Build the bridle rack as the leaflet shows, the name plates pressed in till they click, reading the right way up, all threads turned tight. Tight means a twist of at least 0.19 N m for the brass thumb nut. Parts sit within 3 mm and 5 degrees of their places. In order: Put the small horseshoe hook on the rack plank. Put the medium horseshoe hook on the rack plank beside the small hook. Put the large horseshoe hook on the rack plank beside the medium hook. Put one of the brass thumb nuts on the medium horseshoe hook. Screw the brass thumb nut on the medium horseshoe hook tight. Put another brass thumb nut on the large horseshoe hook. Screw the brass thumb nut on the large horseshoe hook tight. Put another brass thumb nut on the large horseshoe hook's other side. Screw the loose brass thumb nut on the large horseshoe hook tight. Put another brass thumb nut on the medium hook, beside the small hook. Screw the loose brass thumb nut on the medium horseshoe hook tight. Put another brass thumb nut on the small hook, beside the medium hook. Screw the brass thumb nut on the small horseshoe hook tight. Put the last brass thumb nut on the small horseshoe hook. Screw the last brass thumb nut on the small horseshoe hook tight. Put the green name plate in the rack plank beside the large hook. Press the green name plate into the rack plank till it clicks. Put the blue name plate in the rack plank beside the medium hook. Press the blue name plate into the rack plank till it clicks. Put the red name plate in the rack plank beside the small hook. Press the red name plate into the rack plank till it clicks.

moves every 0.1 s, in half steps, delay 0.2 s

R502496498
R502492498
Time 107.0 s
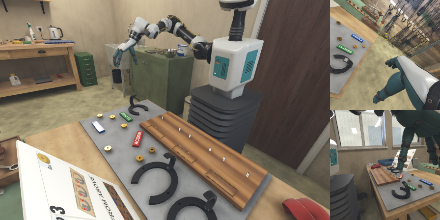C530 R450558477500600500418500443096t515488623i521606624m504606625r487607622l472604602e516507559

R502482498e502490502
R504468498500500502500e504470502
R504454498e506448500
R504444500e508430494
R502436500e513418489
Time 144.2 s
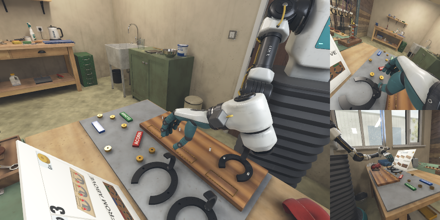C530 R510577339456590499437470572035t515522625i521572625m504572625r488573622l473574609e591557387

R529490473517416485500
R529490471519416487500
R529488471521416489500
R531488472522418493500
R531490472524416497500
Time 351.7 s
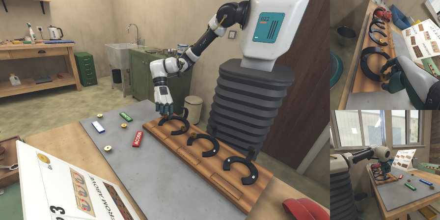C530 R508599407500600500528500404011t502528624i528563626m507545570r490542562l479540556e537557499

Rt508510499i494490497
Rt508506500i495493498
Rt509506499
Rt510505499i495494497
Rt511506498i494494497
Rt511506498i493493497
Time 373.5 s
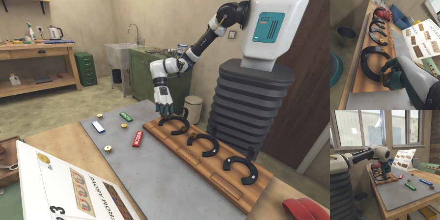C530 R508599407500600500528500404001t502534624i528557625m507545570r490542562l479540556e538557498

Rt512506498i494494497
Rt512507498i494493497
Rt512508498i494492497
Rt511510497i495491497
hold
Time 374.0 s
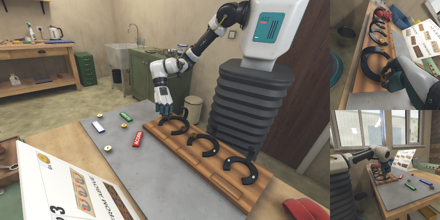C530 R508599407500600500528500404008t508530624i522561626m507545570r490542562l479540556e538557498

Rt504500499i498501499
Rt502497499i499504499
Rt500496500
R502498498t496497500i504502500
Rt489501500i510499500
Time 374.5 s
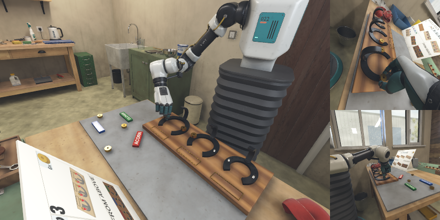C530 R507599407500600500528500404013t516527624i515564625m507545570r490542562l479540556e538557498

Rt485505500i514495500
Rt486508500i512493500
Rt494508500i505492500
Rt503510500i498491499
Rt508510499i494490498
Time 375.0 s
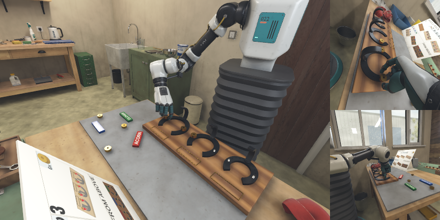C530 R508599407500600500528500404010t502528624i529562625m507545570r490542562l479540556e538557498

Rt509507500
Rt509506499i495493497
Rt509506499i495493497
Rt510506498i494494497
Rt511506498i494494497
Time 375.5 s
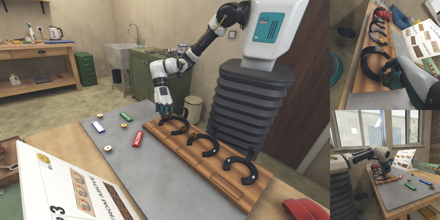C530 R507599407500600500528500404002t503534625i528557626m507545570r490542562l479540556e538557498

Rt512506498i494493497
Rt512508498i494492497
Rt511509498i494491497
Rt510510497
Rt505501499i497500499
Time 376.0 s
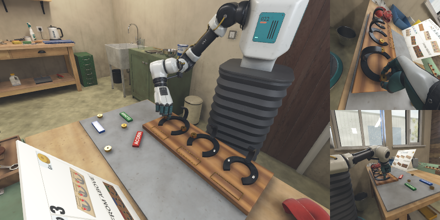C530 R508599407500600500528500404009t510529625i520561626m507545570r490542562l479540556e538557498

Rt503498499i498503499
Rt502496499i499504499
Rt498497500i501503500
Rt492499500i508501500
Rt486504500i513497500
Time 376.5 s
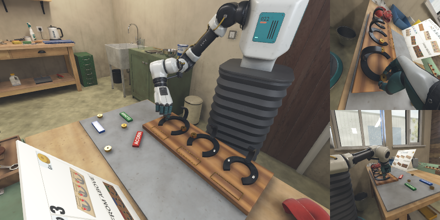C530 R507599407500600500528500404015t517525624i515565625m507545570r490542562l479540556e538557498

Rt485508500i514493500
Rt491508500i508492500
Rt500509500i501492499
Rt506510499i495490498
Rt508510499i494490497
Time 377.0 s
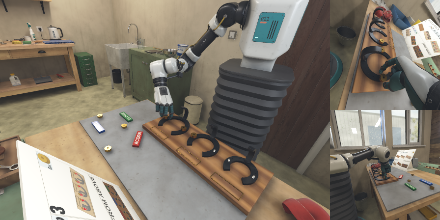C530 R508599407500600500528500404007t500530624i531560625m507545570r490542562l479540556e538557498

Rt509506500i495493498
Rt509505499i495493497
Rt509505499i494494498
Rt511506498i494494497
Rt511506498i493494497
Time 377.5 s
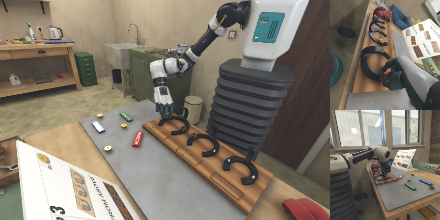C530 R508599407500600500528500404003t503533624i527557625m507545570r490542562l479540556e538557498

Rt512508498i494493497
Rt511509498i494492497
Rt510510497i496491497
Rt509511497
Rt504499499i498501499
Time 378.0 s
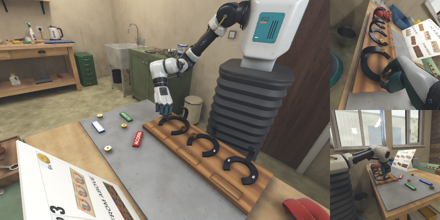C530 R508599407500600500528500404010t512528625i518562626m507545570r490542562l479540556e538557498

Rt502496500i499504500
Rt500496500i500504500
Rt495498500i505502500
Rt488502500i511499500
Rt485506500i514494500
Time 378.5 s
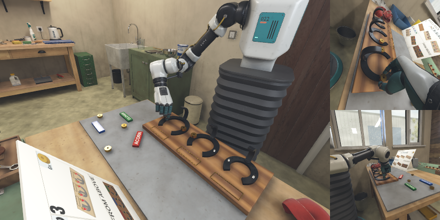C530 R507599407500600500528500404016t516525624i516566626m507545570r490542562l479540556e538557498

Rt488508500i511493500
Rt496509499i504492499
Rt504510499i497491498
Rt508510499i494490497
Rt509506500
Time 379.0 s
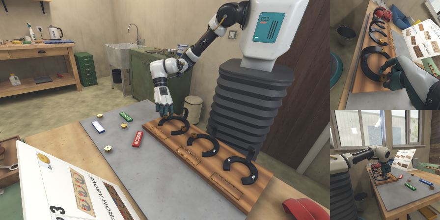C530 R508599407500600500528500404003t501533624i531558625m507545570r490542562l479540556e538557498

Ri495493498
Rt509506499i495493498
Rt510506498i494494497
Rt511506498i493494497
Rt512507498i493493497
Rt512508498i494492497
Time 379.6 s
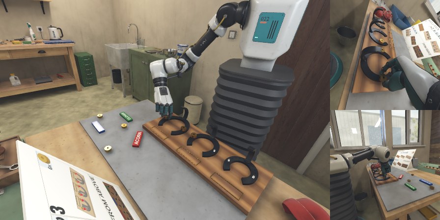C530 R508599407500600500528500404005t505532624i525559626m507545570r490542562l479540556e538557498

Rt511509497i495491497
Rt509511497
Rt505500499i498501499
Rt503498500i499503500
Rt501496500i499504500
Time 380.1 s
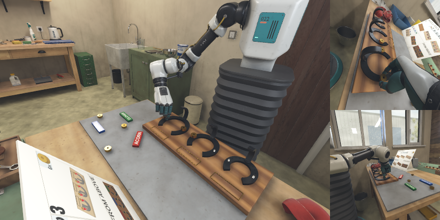C530 R508599407500600500528500404011t515528625i516562626m507545570r490542562l479540556e538557498

Rt497497500i502503500
Rt490500500i508500500
Rt486505500i514496500
Rt486508500i514493500
Rt493508499i507492499
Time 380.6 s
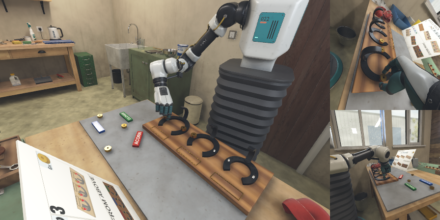C530 R507599407500600500528500404015t510525625i521566626m507545570r490542562l479540556e538557498

Rt501509499i499491498
Rt507510499i494490498
Rt508509499i494490497
Rt509506500i495493498
Rt509506499i495493497
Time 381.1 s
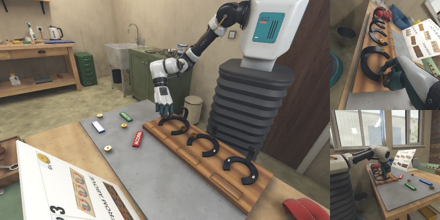C530 R508599407500600500528500404002t502534624i529557625m507545570r490542562l479540556e538557498

Rt509506499i494494497
Rt511506498i494494497
Rt512506498i494493497
Rt512507498i494493497
Rt511509498i494492497
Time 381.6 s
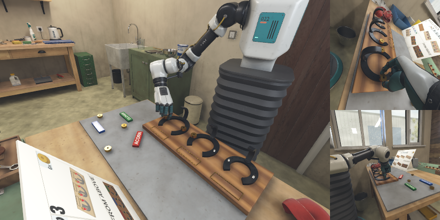C530 R508599407500600500528500404006t505531624i524560626m507545570r490542562l479540556e538557498

Rt510510497
Ri498490497
Rt504499499i498502499
Rt502496500i498504500
Rt499496500i500504500
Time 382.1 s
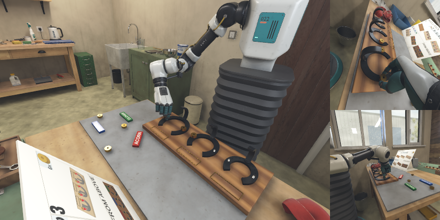C530 R507599407500600500528500404010t515528624i516562626m507545570r490542562l479540556e538557498

R502498498t493498500i506502500
Rt487503500i512498500
Rt485507500i515494500
Rt490508500i510492500
Rt498509499i503492499
